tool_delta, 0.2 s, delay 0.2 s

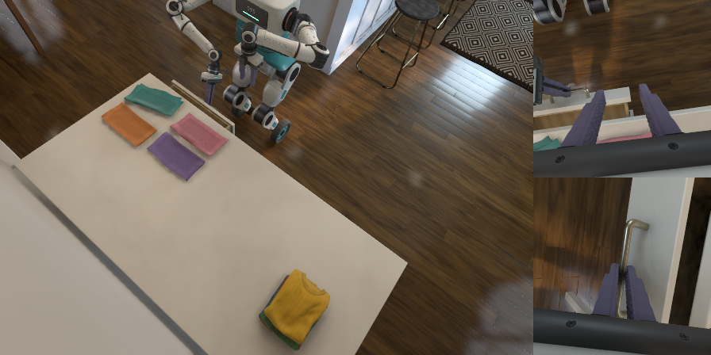R -205 1413 1215, -16 79 -59, -51 -58 -64, 12. L 8 1127 1125, 0 100 0, 77 0 -64, 53. Base. Camera 2128, 8 88 47, 100 -9 0

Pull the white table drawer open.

R503489494501501501488
